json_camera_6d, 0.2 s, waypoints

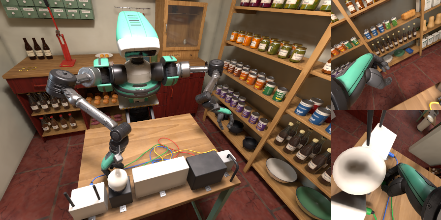R -197 279 652, 31 79 53, -93 37 -1, 6, tips 14 37 124, 22 59 125, 5 56 125, -10 41 59, -21 41 54. L 336 93 849, 20 92 35, -96 25 -12, 23, tips 15 -27 125, 24 -66 126, 6 -66 125, -10 -40 66, -21 -39 59. Base. Camera 658, 5 -81 -58
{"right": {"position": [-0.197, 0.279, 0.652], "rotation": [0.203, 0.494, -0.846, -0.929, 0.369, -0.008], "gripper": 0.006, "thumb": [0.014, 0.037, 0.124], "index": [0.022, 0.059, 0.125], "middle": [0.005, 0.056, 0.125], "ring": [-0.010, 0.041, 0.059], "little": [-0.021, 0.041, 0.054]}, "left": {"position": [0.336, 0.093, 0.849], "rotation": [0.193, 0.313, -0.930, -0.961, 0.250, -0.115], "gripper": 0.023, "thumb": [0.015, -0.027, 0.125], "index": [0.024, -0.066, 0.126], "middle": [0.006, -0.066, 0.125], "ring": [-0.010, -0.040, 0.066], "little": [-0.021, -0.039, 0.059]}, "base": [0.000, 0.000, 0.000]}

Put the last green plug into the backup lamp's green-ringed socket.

{"right": {"position": [-0.195, 0.281, 0.648], "rotation": [0.202, 0.495, -0.845, -0.930, 0.368, -0.007], "gripper": 0.000, "thumb": [0.019, 0.071, 0.106], "index": [0.020, 0.040, 0.118], "middle": [0.005, 0.040, 0.116], "ring": [-0.010, 0.042, 0.057], "little": [-0.021, 0.041, 0.052]}, "left": {"position": [0.336, 0.094, 0.849], "rotation": [0.193, 0.313, -0.930, -0.961, 0.250, -0.115], "gripper": 0.023, "thumb": [0.015, -0.027, 0.124], "index": [0.024, -0.066, 0.126], "middle": [0.006, -0.066, 0.125], "ring": [-0.010, -0.040, 0.066], "little": [-0.021, -0.039, 0.059]}, "base": [0.000, 0.000, 0.000]}
